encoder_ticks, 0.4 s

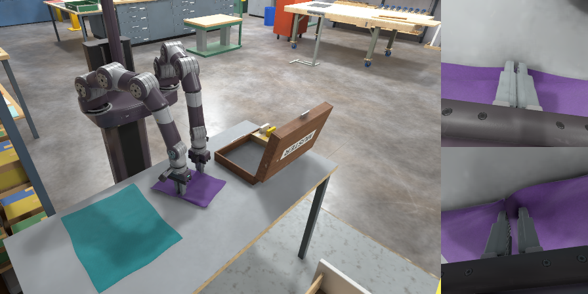R joints -17 64 16 79 0 20 -90, 480 -59 16, 1 0 -100, -95 -30 -1, 15. L joints -15 51 35 81 -7 15 -52, 424 98 15, -2 4 -100, 96 29 -1, 5. Torso joints 795. Base. Camera 1266 -573 893, -60 57 -57, 68 73 1
1852,2777,2227,2949,2044,2278,1027,15,1876,2626,2444,2974,1970,2213,1460,5,795,0,0,2048

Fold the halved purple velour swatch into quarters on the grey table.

1851,2780,2226,2946,2042,2282,1029,8,1877,2628,2442,2972,1973,2216,1456,0,795,0,0,2048
